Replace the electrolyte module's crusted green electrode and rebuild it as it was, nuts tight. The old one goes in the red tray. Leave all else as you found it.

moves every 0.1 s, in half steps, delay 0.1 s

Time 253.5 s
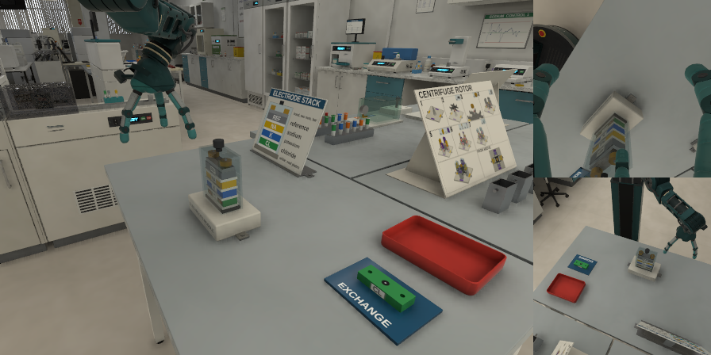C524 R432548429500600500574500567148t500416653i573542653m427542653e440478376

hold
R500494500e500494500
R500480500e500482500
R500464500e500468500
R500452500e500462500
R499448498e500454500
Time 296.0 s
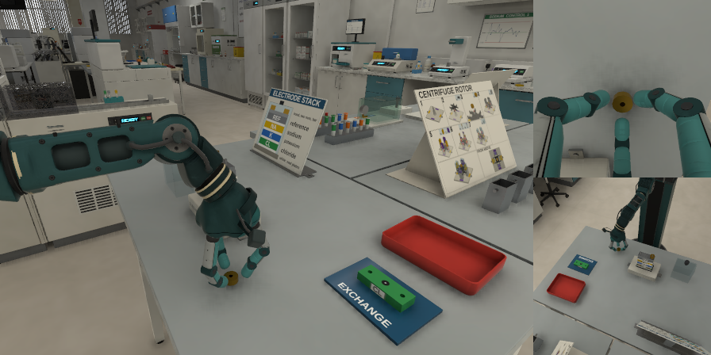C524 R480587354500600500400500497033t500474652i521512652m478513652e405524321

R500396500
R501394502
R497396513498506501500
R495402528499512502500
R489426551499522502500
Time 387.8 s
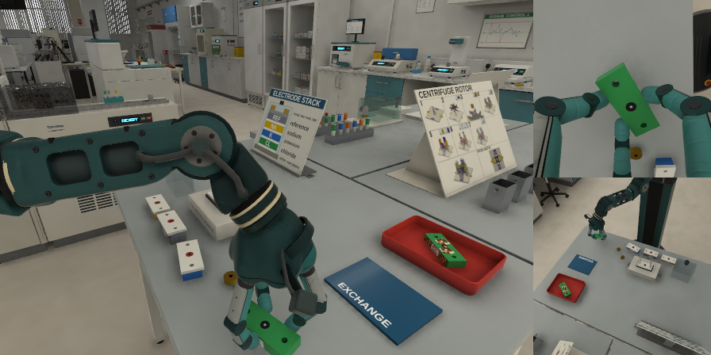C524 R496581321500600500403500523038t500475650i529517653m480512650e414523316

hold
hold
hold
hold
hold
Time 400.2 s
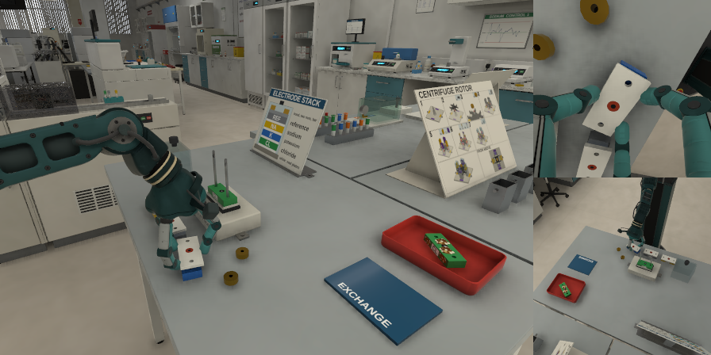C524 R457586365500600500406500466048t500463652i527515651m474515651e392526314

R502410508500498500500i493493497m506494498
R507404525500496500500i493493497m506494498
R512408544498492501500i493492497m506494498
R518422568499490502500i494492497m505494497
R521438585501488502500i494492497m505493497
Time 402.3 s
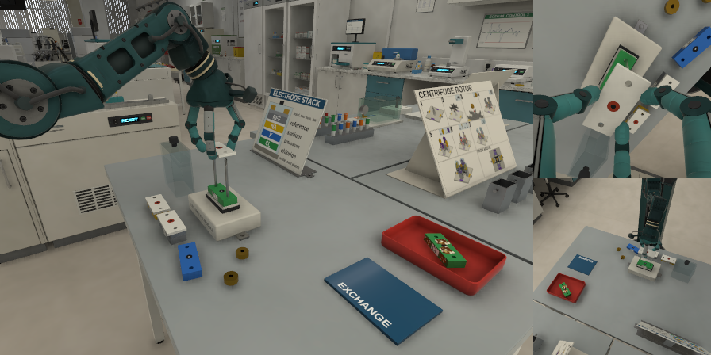C524 R467552407500600500416500446048t500464652i527515651m474515651e416516347

R499512498i496490497m502491498
R502512499i496490497m502491498
R502512499i496490497m502491498
R500506500i496490497m502491498
Ri496490497m502491498
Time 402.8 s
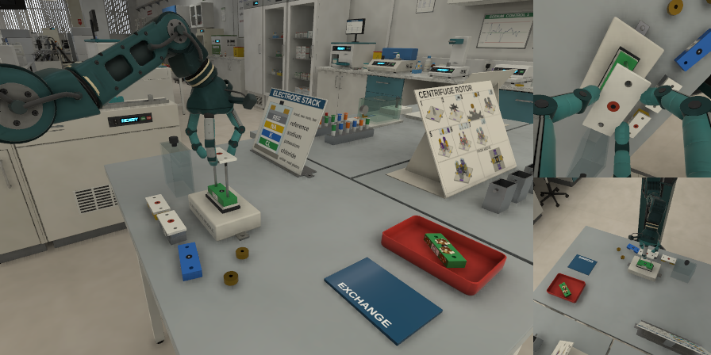C524 R468555406501600501416501446048t500464652i527515651m474515651e415516345

Ri496490498m502491499
Ri496490498m502491498
R500500500i496490498m502491498
R500506500502500501500i496490497m502491498
R500514500i496490497m502491498
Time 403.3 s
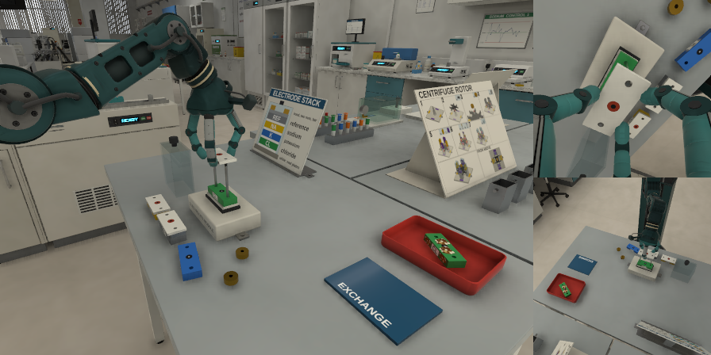C524 R467555406501600501416501446048t500464652i527515651m474515651e415517345

R500518500502500501500i496490497m502491498
R500516500i496490498m502491498
Ri496490498m502491498
Ri496490498m501491498
R500500500i496490497m501491498
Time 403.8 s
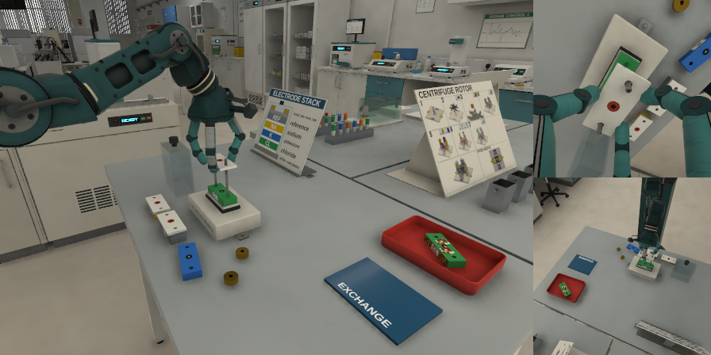C524 R467559406500600503416501446048t500464652i527515651m474515651e414517344

Ri496490497m501491498
R500502500i496490498m502491499
R500512500499500498500i496490498m502491499
R500526500i496490498m502491499
R500542500i496490497m502491498
R500554500i496490498m502491498
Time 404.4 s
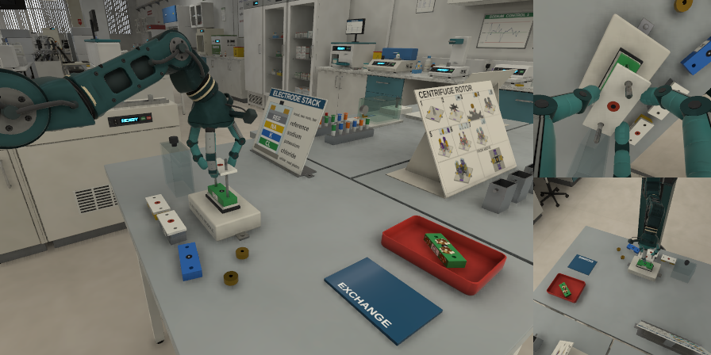C524 R468563406501600502416502446048t500464652i527515651m474515651e414517344

R499558498i496490498m502491498
R499554498i496490498m501491498
R500540500i495490497m501491498
R500526500i495490497m501491498
R500512500i496490497m501491498
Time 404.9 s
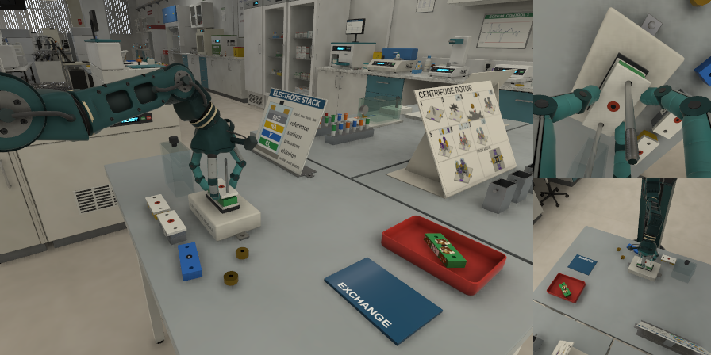C524 R468575406501600502416502446048t500464652i527515651m474515651e413518343

Ri496490497m501491498
Ri496491498m501491499
Ri496491498m501491499
Rt500510497i496494498m502495499
Rt500503499i499497499m501498499
R500500500500502500500t500499500i501500500m499500500
Rt500499500m499501500
R500498500t500499500i502501500m498501500
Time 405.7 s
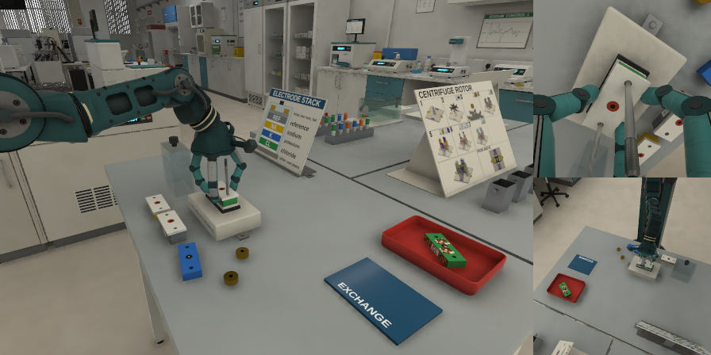C524 R468576406501600502416502446051t500462652i528516651m473516651e413518342

Rt500498500i502501500m498501500
R500494500t500495500i507504500m493504500
R500480500t500494500i508505501m492505501
R500462500498498501500t500497500i507504501m493504501
R500434500m495503501
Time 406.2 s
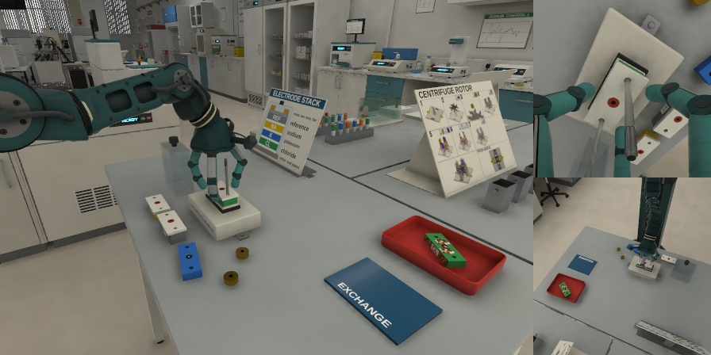C524 R468573406501600502416502446066t500456652i535520652m466520652e413518342

R500410500
R500398500498500501500i501501500
R499400498
R496422485496502501500
R493452467497506503500
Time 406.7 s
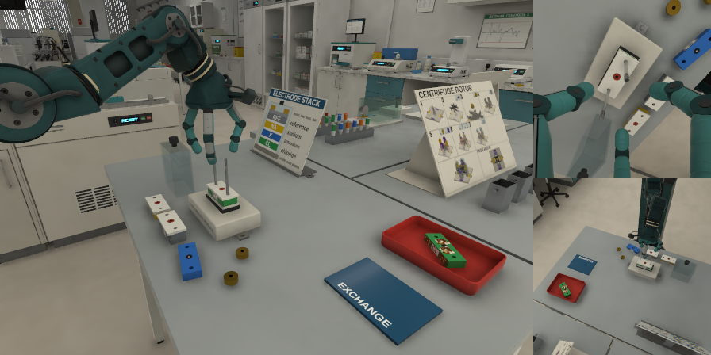C524 R467550406501600501416502446071t500456652i537522652m462522652e415516345

R486490440499510502500
R480518418500512500500
R476534405498514501500
R475538401498516501500
R476542403500516500500
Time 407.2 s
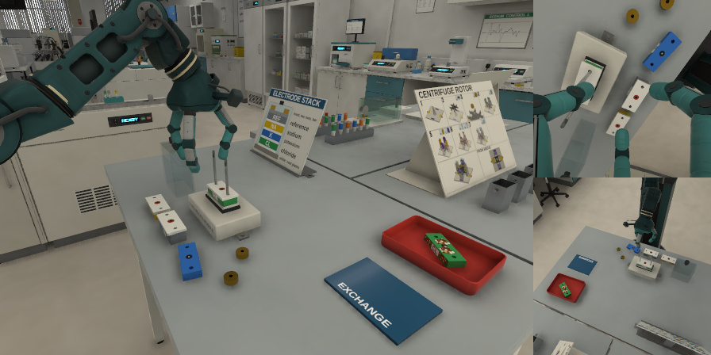C524 R463551387500600500411500455071t500456652i538522652m462522652e409521336

R476546411500514500500
R480554427498512501500
R484564442498508501500
R492568461500506500500
R494570477500504500500
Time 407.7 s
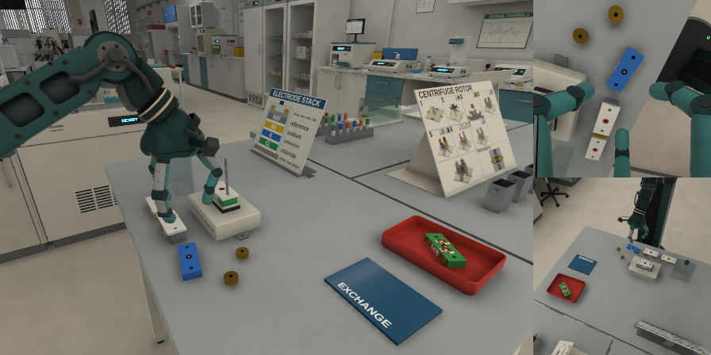C524 R458565367500600500407500464071t500456652i538522652m462522652e396526318

R497568490
R499564496
R500554500
R500542500
R500524500
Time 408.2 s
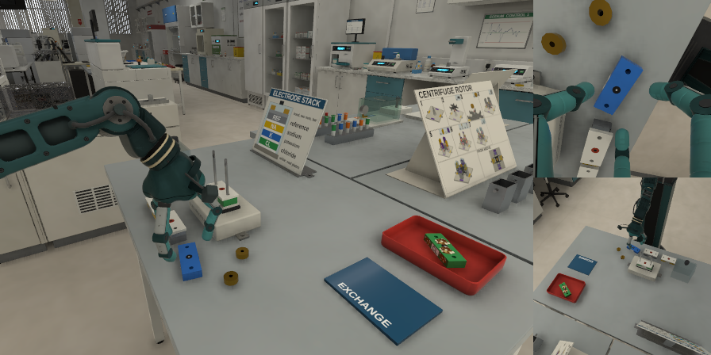C524 R457581365500600500406500466071t500456652i538522652m462522652e392526314

hold
R500500500
hold
R501502502t500503500i498499500m502499500
R501510502i497498500m504498500
R500520500t500506499i492495499m509495499
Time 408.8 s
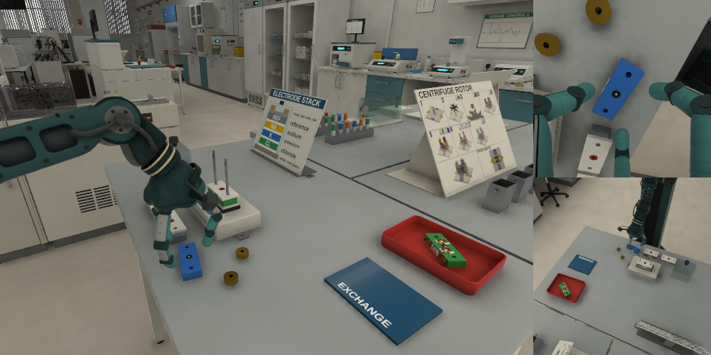C524 R457584365500600500406500465069t500457652i537521652m463521652e392526314

R498528501500502500500t500501500i499499500m501499500
R500530500
R500526500
R500518500
R500510500
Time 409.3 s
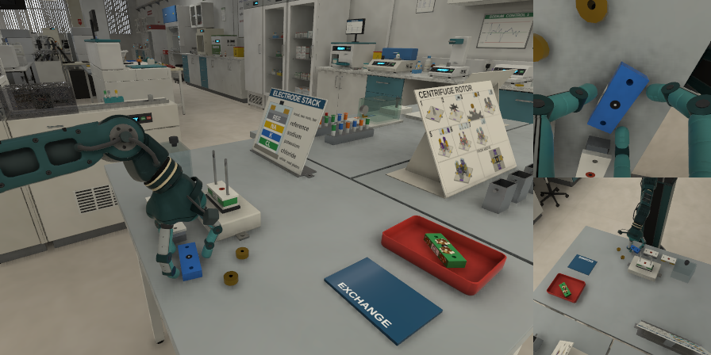C524 R457591365500600500406500466064t500459652i535520652m465520652e392526314

hold
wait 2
Rt500505500i496498500m505497500
Rt500511500i491495500m510494500
Rt500502500i497498500m503498500
Rt500506499i491495498m508495498
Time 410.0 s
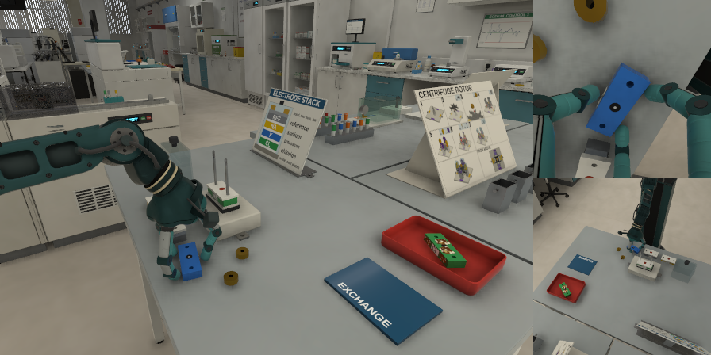C524 R457591365500600500406500466055t500464652i531518652m470518652e392526314

Rt500504500i498499500m503498500
Ri497498500
Rt500503499i497499499m503498499
Rt500507497i490494497m510494496
Rt500513495i485491494m516491493
Rm514492494
